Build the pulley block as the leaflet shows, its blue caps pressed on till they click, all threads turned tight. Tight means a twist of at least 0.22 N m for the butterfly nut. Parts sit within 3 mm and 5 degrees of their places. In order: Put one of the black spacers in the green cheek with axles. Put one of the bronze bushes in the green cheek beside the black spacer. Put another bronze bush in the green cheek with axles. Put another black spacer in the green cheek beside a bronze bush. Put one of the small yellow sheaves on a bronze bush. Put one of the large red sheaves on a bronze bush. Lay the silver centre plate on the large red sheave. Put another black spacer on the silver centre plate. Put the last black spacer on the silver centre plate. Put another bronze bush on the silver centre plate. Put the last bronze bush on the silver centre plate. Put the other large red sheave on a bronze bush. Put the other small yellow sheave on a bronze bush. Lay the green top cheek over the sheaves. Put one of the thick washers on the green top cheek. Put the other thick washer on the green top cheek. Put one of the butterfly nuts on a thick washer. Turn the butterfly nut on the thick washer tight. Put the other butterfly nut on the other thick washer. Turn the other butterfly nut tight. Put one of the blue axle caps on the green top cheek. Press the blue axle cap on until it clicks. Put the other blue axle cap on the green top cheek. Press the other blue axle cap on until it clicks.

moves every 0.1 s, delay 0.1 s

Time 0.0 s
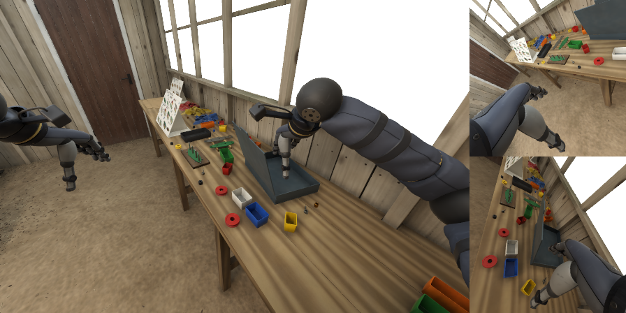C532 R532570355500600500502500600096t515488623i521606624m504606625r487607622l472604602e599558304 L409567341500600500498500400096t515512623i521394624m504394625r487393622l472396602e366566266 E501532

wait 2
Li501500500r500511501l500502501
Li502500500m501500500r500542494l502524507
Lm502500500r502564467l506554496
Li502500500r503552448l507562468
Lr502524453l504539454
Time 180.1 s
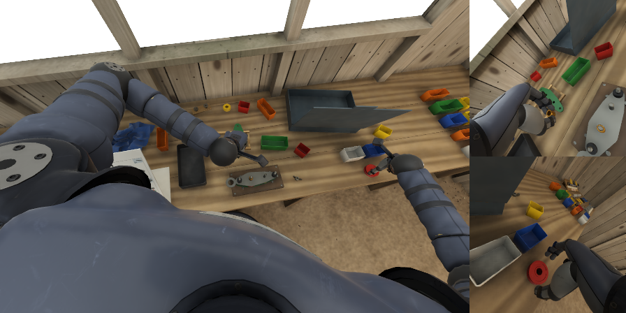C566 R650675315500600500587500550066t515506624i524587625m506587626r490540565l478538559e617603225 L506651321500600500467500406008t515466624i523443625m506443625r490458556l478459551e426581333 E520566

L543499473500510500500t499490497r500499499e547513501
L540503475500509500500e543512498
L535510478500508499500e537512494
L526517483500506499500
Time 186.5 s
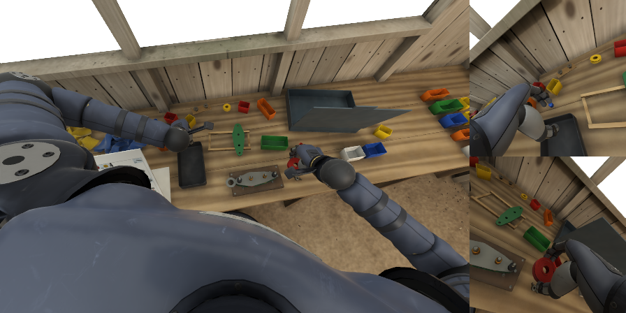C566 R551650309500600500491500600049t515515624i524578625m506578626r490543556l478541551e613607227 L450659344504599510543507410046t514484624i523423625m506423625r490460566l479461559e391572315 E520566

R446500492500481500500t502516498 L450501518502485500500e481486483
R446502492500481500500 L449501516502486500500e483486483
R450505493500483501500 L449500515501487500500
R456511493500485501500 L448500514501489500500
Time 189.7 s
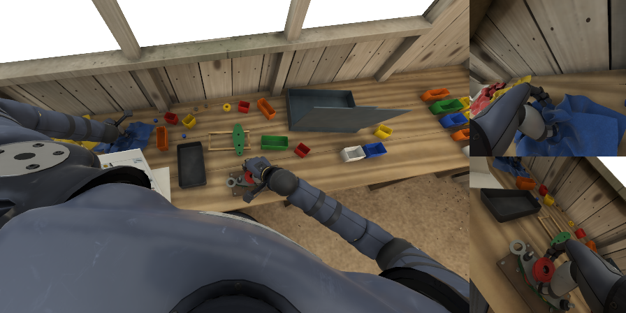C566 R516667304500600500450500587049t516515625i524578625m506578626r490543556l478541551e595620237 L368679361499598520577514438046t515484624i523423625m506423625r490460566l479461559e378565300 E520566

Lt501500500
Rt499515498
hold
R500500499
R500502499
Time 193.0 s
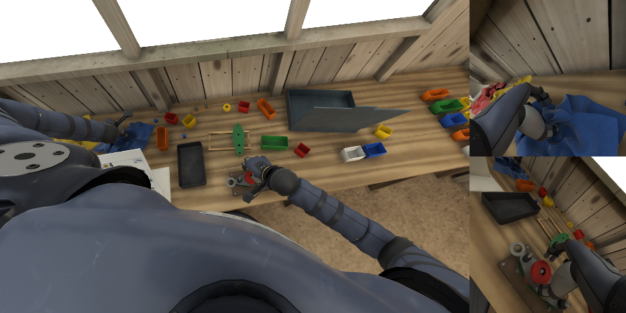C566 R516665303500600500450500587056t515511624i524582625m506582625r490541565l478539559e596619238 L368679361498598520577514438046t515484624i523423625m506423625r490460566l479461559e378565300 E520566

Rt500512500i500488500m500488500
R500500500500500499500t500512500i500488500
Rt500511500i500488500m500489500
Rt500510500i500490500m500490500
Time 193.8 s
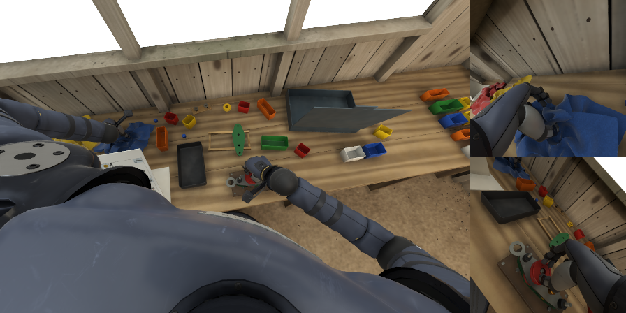C566 R516665303501600500450500587019t515530625i524564625m506564625r490541566l478539559e595619238 L368679361498598520577514438046t515484624i523423625m506423625r490460566l479461559e378565300 E520566

Rt500502500i500499500m500499500r500499500l501500500
R500501500t501509498i499496499m500496499r500500499l500500499
Rt502517494i499492497m500492497r500500497l500500498
R500501500t500497501i500502501m500501501r500500501l500500501
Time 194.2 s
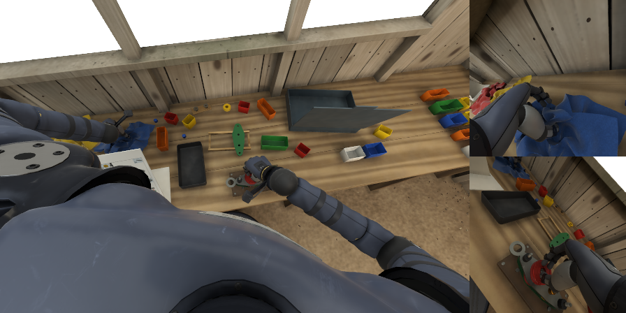C566 R516665304501600500450500587009t516536623i523559625m506560624r490540565l479539559e595619238 L368679361498598520577514438046t515484624i523423625m506423625r490460566l479461559e378565300 E520566

R500502500r500500501
R500505500r500500502
R500506499i500502500
R501507499i500502500
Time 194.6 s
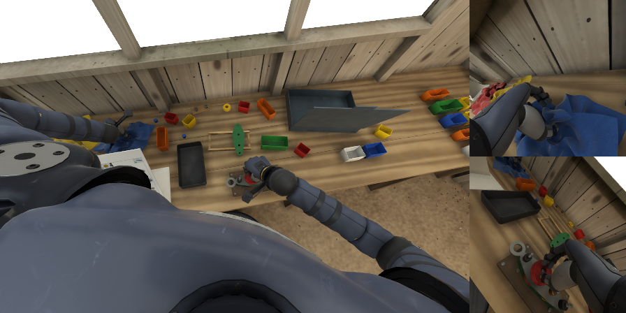C566 R516666304500600500450500587013t516533624i523560625m506562625r490540566l479539560e595619238 L368679361498598520577514438046t515484624i523423625m506423625r490460566l479461559e378565300 E520566

R501509499t499497501
R502510500
R502511500i501503501m501502501
R502512499i501504501
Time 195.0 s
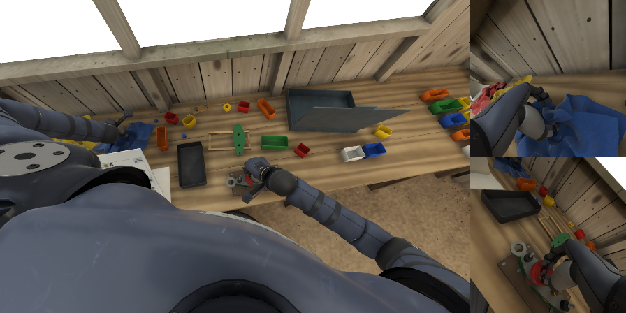C566 R515667304500600501450499587013t516532624i523560624m506560624r490540566l479539560e595620238 L368679361498598520577514438046t515484624i523423625m506423625r490460566l479461559e378565301 E520566

R503514499t498498500
R503516499i501505502m500504502
R503516499
R503516499i501505501m500504502
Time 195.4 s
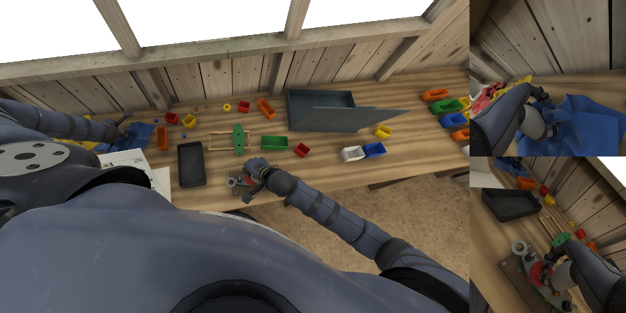C566 R515669304500600501450499587014t516532624i524561625m506561624r490540566l479539560e595620238 L368679361498598520577514438046t515484624i523423625m506423625r490460566l479461559e378565301 E520566

R503515499t498497501m500504502
R503517499i501506501m500504502
hold
Ri500505502
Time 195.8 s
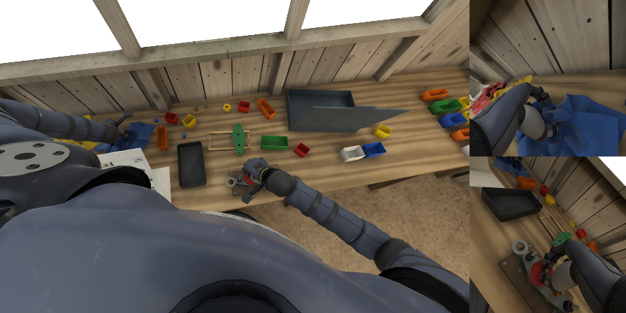C566 R515670305500600501450499587015t515532624i524562625m506562625r490540566l479539560e594620238 L368679362498598520577514438046t515484624i523423625m506423625r490460566l479461559e378565301 E520566

Rt499496501
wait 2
R504511499 Lt500496500i500504500m500504500
R504504499t500496502i501506502m501504502 Lt500495500i500505500m500505500
R503495499 Lt500495500i500505500m500505500
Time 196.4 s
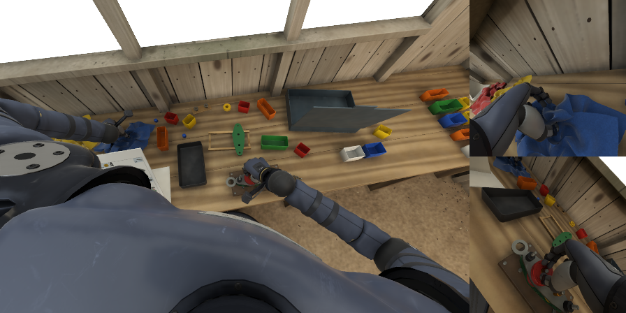C566 R515669304500600500450500587016t514532624i523562625m506563625r490540566l479539560e594620238 L368679362498598520577514438042t515482625i523425625m506425625r490460566l479461559e378565301 E520566

R503485500i501505501m501502501 Lt500495500i500505500m500505500
R502473501t500501500i500500499m500499500 Lt500496500i500505500m500505500
R503467500500501500500t501503499i500496499m499497499 Lt500496500i500505500m500505500
R509466501500503500500e509492508 Lt500495500i500505500m500505500
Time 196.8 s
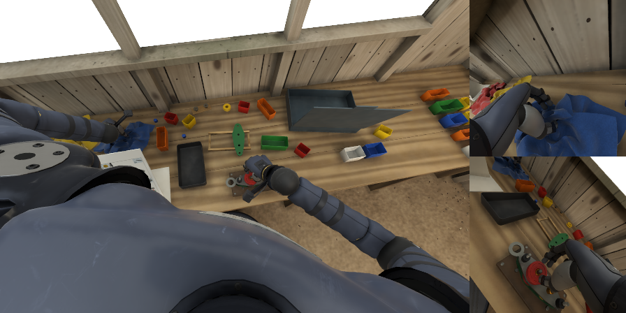C566 R516661304500600500450500587022t514528626i524566626m507565627r490540566l479539560e595619238 L368679361498598520577514438030t515477625i523432625m506431625r490460566l479461559e377565300 E520566

R516466503500505500500i500497499m500498499e513490506 Lt500495500i500505500m500505500
R526467505500508500500m500499499e516489501 Lt500495500i500505500m500505500
R533470505500511500500e518488497 Lt500495500i500505500m500505500
R539472505500512500500 Lt500495500i500505500m500505500
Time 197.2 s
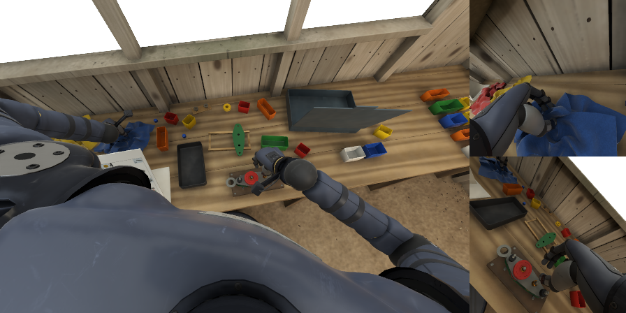C566 R525647305500600500459500591016t515531625i524562625m506562625r490540566l479539560e601615240 L368679361498598520577514438019t515471625i523438626m506437625r490460566l479461559e378565300 E520566

R543472505500513500500 Lt500495500i500505500m500505500
R544472506500514500500 Lt500495500i500506500m500505500
R543473506500514500500 Lt500495500i500506500m500505500
R543473505499512499500 Lt500494500i500506500m500505500
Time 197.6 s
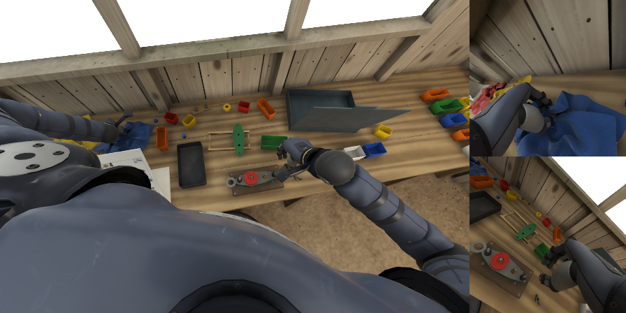C566 R543635307500600500478499598016t515531625i524562625m506562625r490540566l479539560e610609237 L368679361498598520577514438007t515466625i524444626m506443626r490460566l479461559e378565300 E520566

R543472503499510499500 L500500501t500494500i500506500m500506500
R543471502500507500500 L499498506500499500500t500493499i500507498m500506499
R543471500500504500500 L499495512500498500500t500491499m500507499
R543470498 L499494516500497500500t500492498i499503499m500503498
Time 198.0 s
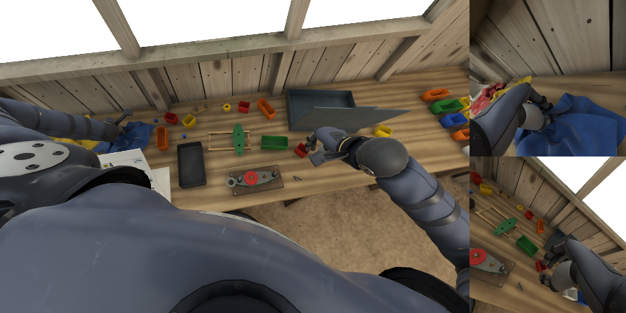C566 R564621308500600500491500600016t515531625i524562625m506562625r490540566l479539560e622596230 L367678364498598520578514439001t515465626i524451625m506447627r490460566l479461559e378565301 E520566

R542470498 L499495517500497500500t501486496i499504499m500505497r500500499l500500499
R542471498 L499496518500497500500t501483495i498506498m499507496r500500497l501500497
R540472498500499500500 L498497518500497500500
R533477498 L498500518500497500500t501484495r500500497
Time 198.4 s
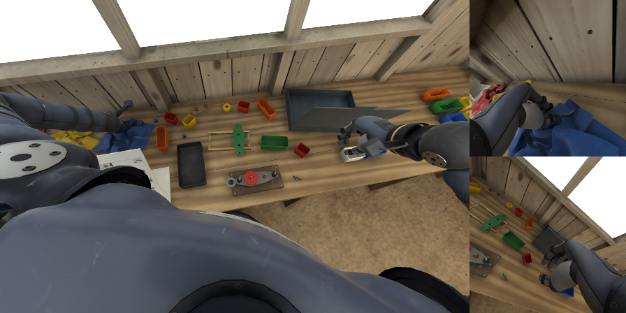C566 R580610308500600500491500600016t515531625i524562625m506562625r490540566l479539560e629584223 L367676370497598519580514442000t515464626i525450626m506447626r490460564l479461557e379566303 E520566

R524483498 L498502517500497500500r500500497l501500497
R513491499 L498502517500497501500
L498502516500497501500r500500497
L499502510r500499497l500500498
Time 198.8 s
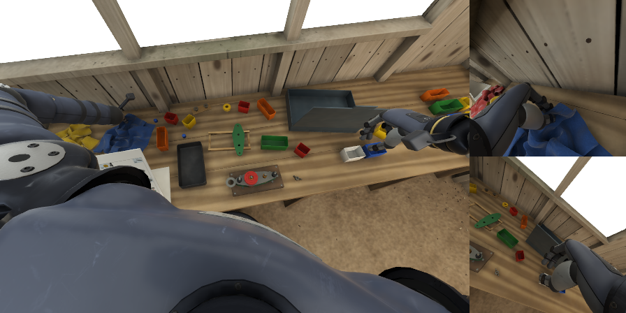C566 R588603307500600500491500600016t515531625i524562625m506562625r490540566l479539560e632575217 L366677378496598519583514446000t515464626i525450626m506447627r490460561l479461554e383569307 E520566

hold
Lr500499498l500499498
Lr500499498
Ll500499499
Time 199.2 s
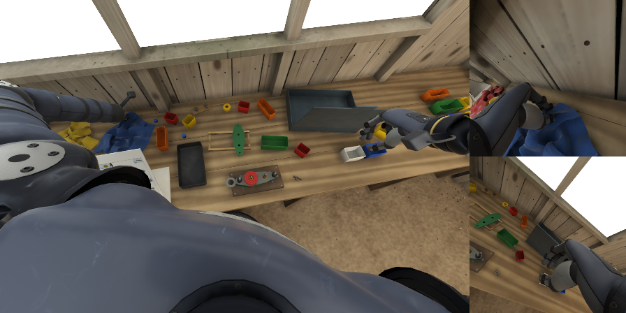C566 R588604307500600500491500600016t515531625i524562625m506562625r490540566l479539560e633575217 L366677379496598519583514446000t515464626i525450626m506447627r490459558l479460552e384570308 E520566

Lr499499499l500499499
R500501501 Lr499499499
Ll500499499
R500501500 Lr500498499
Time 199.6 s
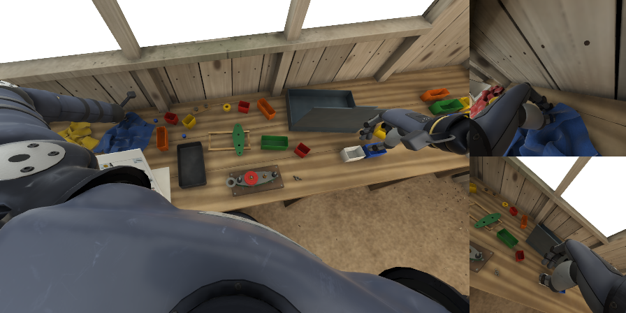C566 R588604307500600500491500600016t515531625i524562625m506562625r490540566l479539560e632575217 L366677379496598519583514446000t515464626i525450626m506447627r490458556l478459551e384570308 E520566

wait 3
Rt500499500i500502501
Rt500490502i499513503m499493494
Rt499475502i496528502m499482476
Rt500464499i493536498m500481460
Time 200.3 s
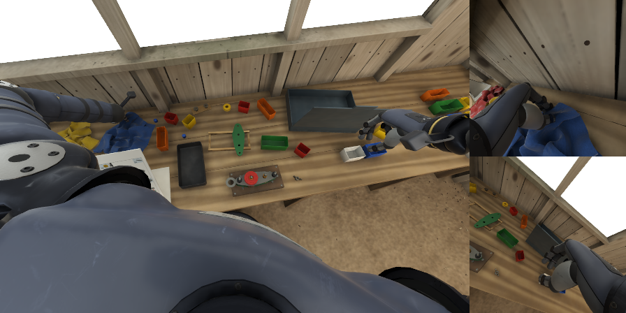C566 R588604307500600500491500600023t515526626i524570627m506558622r490540566l479539560e632575217 L366677379496598519583514446000t515464626i525450626m506447627r490457556l478459551e384570308 E520566

Rt500467497i494530496m501491462
Rt501479496i495517496m501498477
Rm500499490
Rm500500494
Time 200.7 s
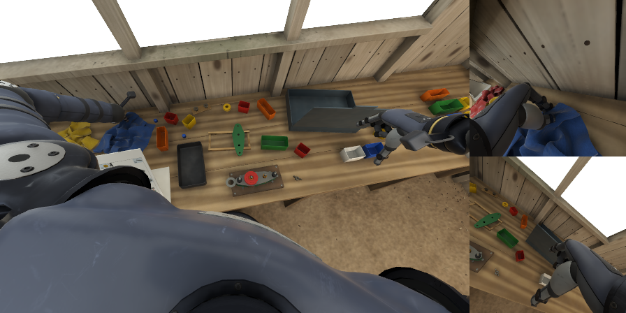C566 R588604307500600500491500600069t515490624i516605624m506543579r490540566l479539560e632575217 L366677379496598519583514446000t515464626i525450626m506447627r490457556l478459551e384570308 E520566

hold
hold
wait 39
Lt501489497i499502499m500503498r500501501l500500501
Lt500504499i501487502m501489500r500501502l501502503
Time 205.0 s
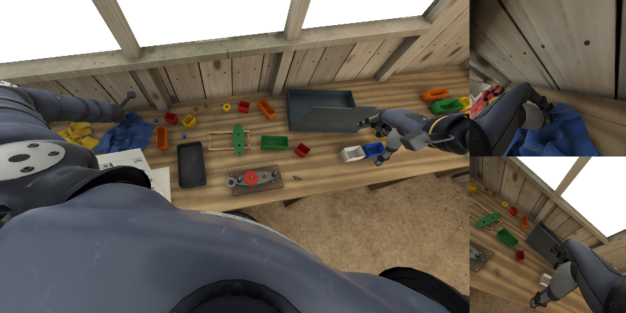C566 R588604307500600500491500600071t515488623i516604624m506544575r490540566l479539560e632575217 L366677379496598519583514446000t515464626i525450626m506447627r490457556l478459551e384570308 E520566

Lt500518499i502472502m501476499r500504506l501502505
Lt500522498i501472500m500475499r500502506l501502507
Li499480498
Lt500509499i498491497r500500502
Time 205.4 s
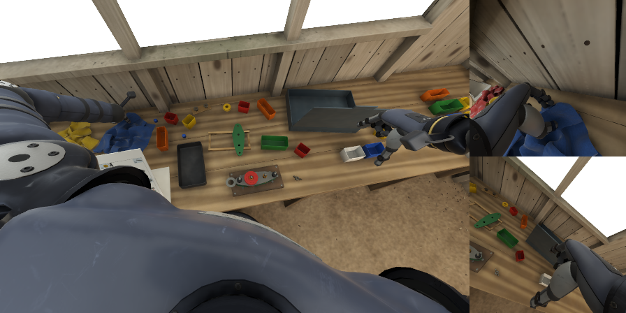C566 R588604307500600500491500600071t515488623i516604624m506544575r490540566l479539560e632575217 L366677379496598519583514446040t515481625i525426627m507424626r490460562l479461557e384570308 E520566

Lr500500502l500500502
Lr500500502
Lr500500502
Lr500500502
hold
L500499500
L500492500
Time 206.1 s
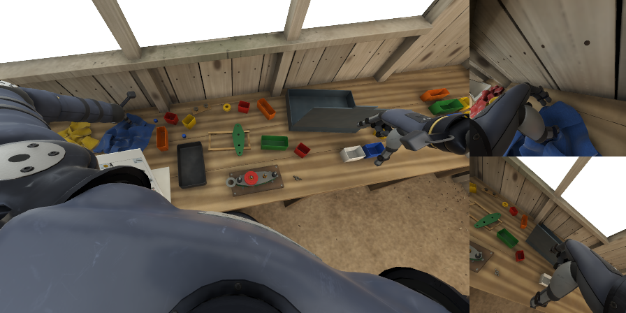C566 R588604307500600500491500600071t515488623i516604624m506544575r490540566l479539560e632575217 L366677379496598519583514446051t515486624i524420625m506421625r490460566l479461560e384570308 E520566

L500481500
L503472499500501500500
L509468499499502499500
L521471500499504499500
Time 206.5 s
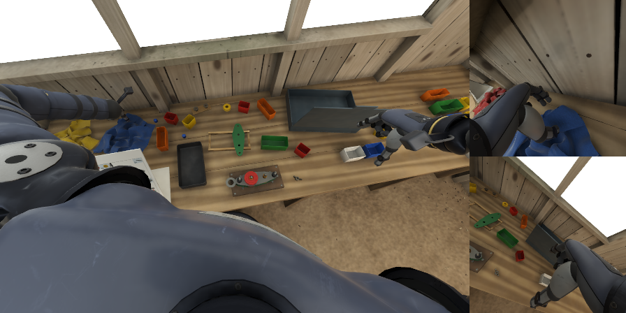C566 R588604307500600500491500600071t515488623i516604624m506544575r490540566l479539560e632575217 L366670379496598519583514446051t515486624i524420625m506421625r490460566l479461560e381565305 E520566

L535478501498507500500
L546486502497509500500
L553491503497509499500e504498507
L556496503497509499500e509500514
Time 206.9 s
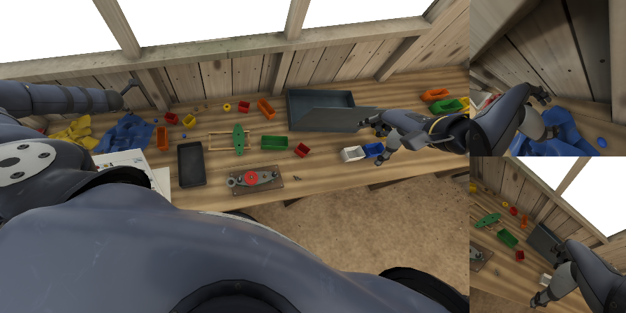C566 R588604307500600500491500600071t515488623i516604624m506544575r490540566l479539560e633575217 L380660380498599517578512438051t515486624i524420625m506421625r490460566l479461560e378560302 E520566

L556497503497508500500
L555498504497506500500
L555499506497504500500
L555501508497503500500
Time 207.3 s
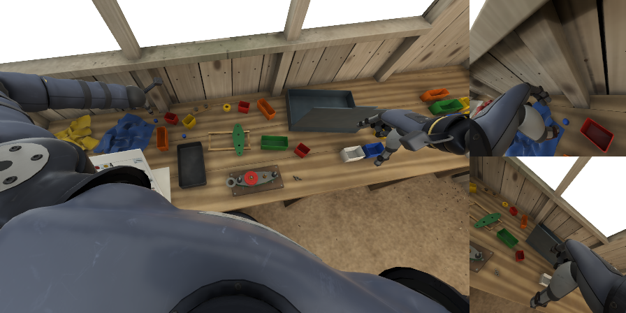C566 R588604307500600500491500600071t515488623i516604624m506544575r490540566l479539560e632575217 L404659381500599513570509429051t515486624i524420625m506421625r490460566l479461560e382562309 E520566

R500500500 L556502509497502500500e527510527
L555503511497503500500e530507528
Re501496500 L554503513497506500500
L554503514497509500500
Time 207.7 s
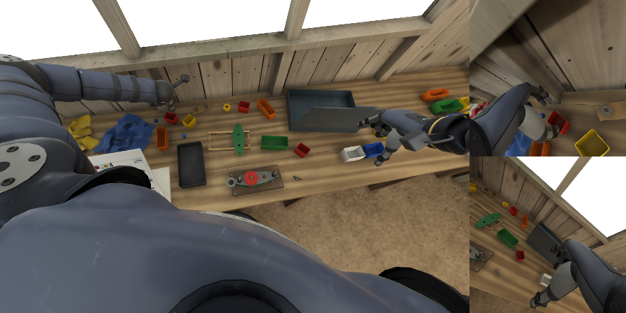C566 R588604307500600500491500600071t515488623i516604624m506544575r490540566l479539560e632575217 L428659384500600508567506426051t515486624i524420625m506421625r490460566l479461560e394566320 E520566

L554504514498511500500
L553504515498513500500
L553504516498514500500
L553504516498515500500e535504516
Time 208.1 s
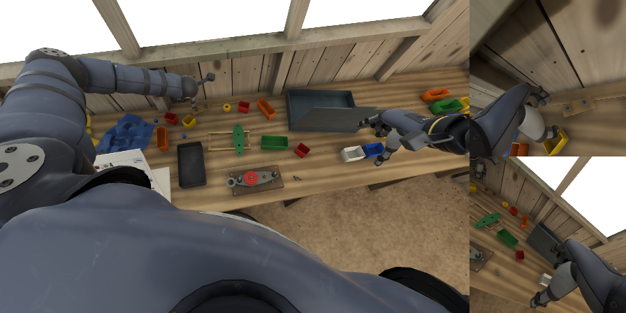C566 R588604307500600500491500600071t515488623i516604624m506544575r490540566l479539560e633574217 L451661391501600504554503416051t515486624i524420625m506421625r490460566l479461560e408570329 E520566

L553504516499517500500
L551504517499516501500
L549507516499515501500
L542513513499513500500
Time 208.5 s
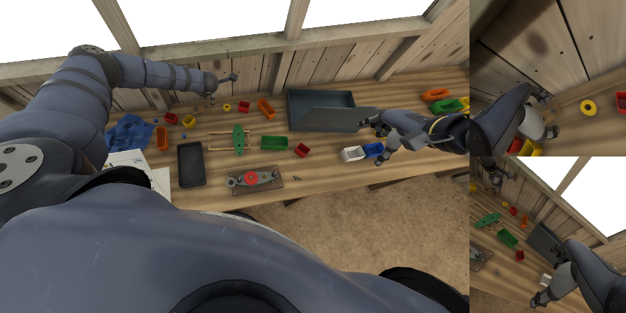C566 R588604307500600500491500600071t515488623i516604624m506544575r490540566l479539560e633574217 L474663398500600501533501406051t515486624i524420625m506421625r490460566l479461560e424573335 E520566

L532520510499510500500
L520525506500507500500e527514499
L510525503
L502517501
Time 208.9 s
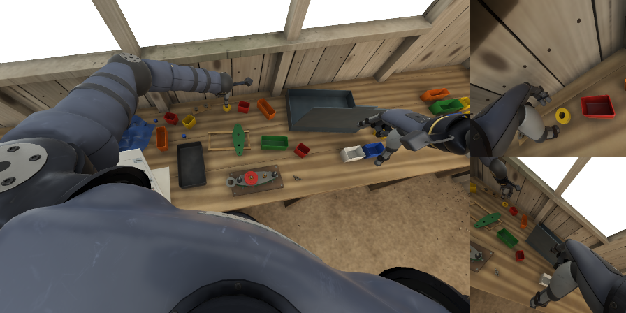C566 R588604307500600500491500600071t515488623i516604624m506544575r490540566l479539560e633574217 L488671402500600499518499402051t515486624i524420625m506421625r490460566l479461560e438578336 E520566

L500507500
hold
hold
hold
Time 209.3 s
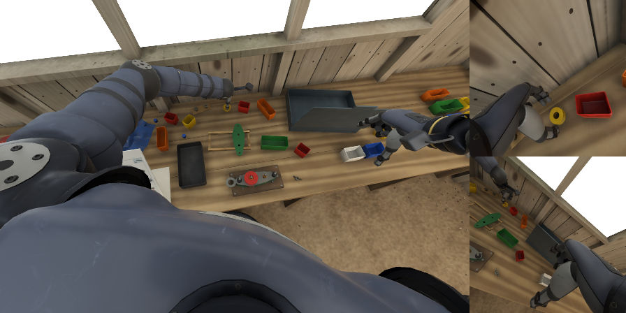C566 R588604307500600500491500600071t515488623i516604624m506544575r490540566l479539560e633574217 L489675402500600500518500402051t515486624i524420625m506421625r490460566l479461560e441581336 E520566

hold
hold
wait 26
L500508500
L500516500
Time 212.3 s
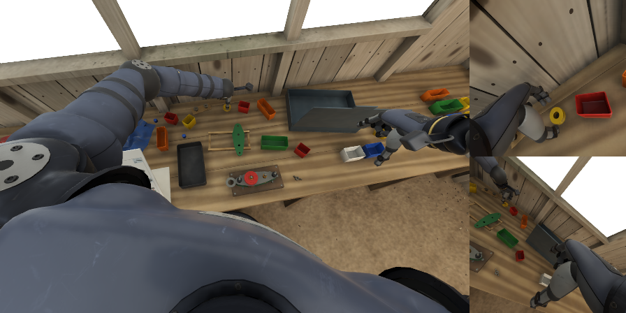C566 R588604307500600500491500600071t515488623i516604624m506544575r490540566l479539560e633574217 L489675402500600500518500402051t515486624i524420625m506421625r490460566l479461560e441581336 E520566

L501519500
L501517500
L500510500
L499503500
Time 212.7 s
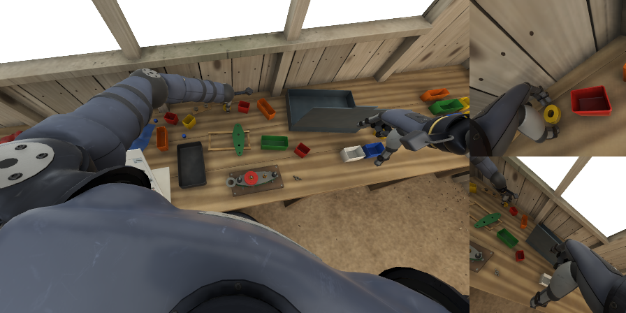C566 R588604307500600500491500600071t515488623i516604624m506544575r490540566l479539560e633574217 L489682402500600500518500402051t515486624i524420625m506421625r490460566l479461560e445586333 E520566

hold
hold
L500500500
hold
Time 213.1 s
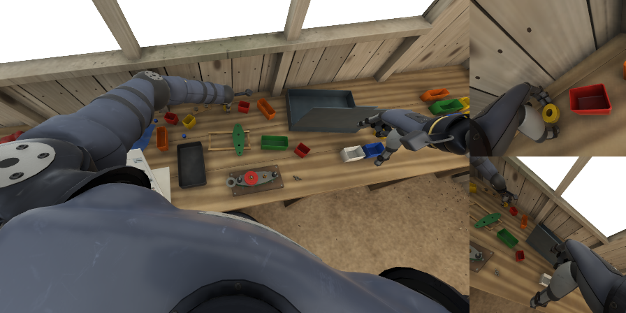C566 R588604307500600500491500600071t515488623i516604624m506544575r490540566l479539560e633574217 L489683402500600500518500402051t515486624i524420625m506421625r490460566l479461560e446587333 E520566

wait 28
Lt500497500i500502500m500502500
Lt500495500i500505500m500505500
hold
Lt500496500i500505500m500505500
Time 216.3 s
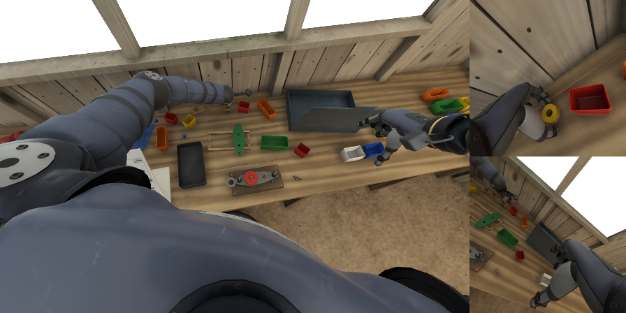C566 R588604307500600500491500600071t515488623i516604624m506544575r490540566l479539560e633574217 L489683402500600500518500402045t515483624i524423625m506424625r490460566l479461560e446587333 E520566

Lt500496500i500504500m500505500
Lt500496500i500504500m500505500
Lt500496500i500504500m500505500
Lt500501500i500504500m501500500
